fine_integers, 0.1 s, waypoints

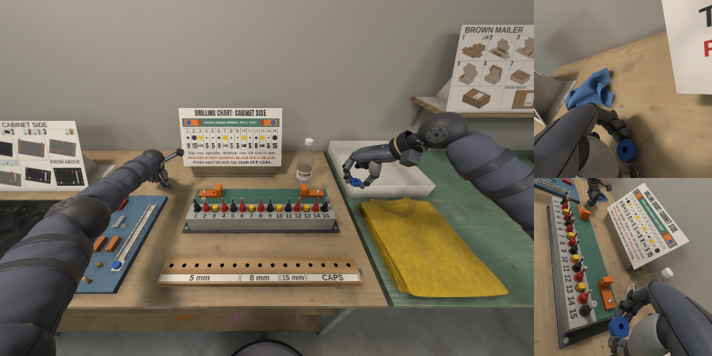R 530 -270 217, 0 0 -100, 71 71 0, 24, tips 16 27 124, 24 66 125, 6 66 125, -10 43 56, -22 42 51. L 738 463 15, 0 0 -100, -70 -72 0, 39, tips 15 -19 124, 23 -73 126, 6 -73 126, -10 -40 66, -22 -39 60. Base. Camera 134 -1 581, 75 0 -66, -1 -100 0
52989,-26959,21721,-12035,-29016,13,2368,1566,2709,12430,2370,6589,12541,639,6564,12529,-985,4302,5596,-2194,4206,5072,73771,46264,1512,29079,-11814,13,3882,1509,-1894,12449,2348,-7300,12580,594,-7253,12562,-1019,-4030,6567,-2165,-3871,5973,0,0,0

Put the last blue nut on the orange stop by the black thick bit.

53008,-26886,21738,-12058,-29041,-96,949,1660,4406,11937,2260,5762,12264,616,5730,12235,-1001,4285,5586,-2160,4207,5062,73747,46250,1569,29075,-11813,13,2698,1513,-2414,12450,2375,-6449,12582,594,-6531,12565,-1026,-4030,6528,-2140,-3866,5978,-2,0,-10
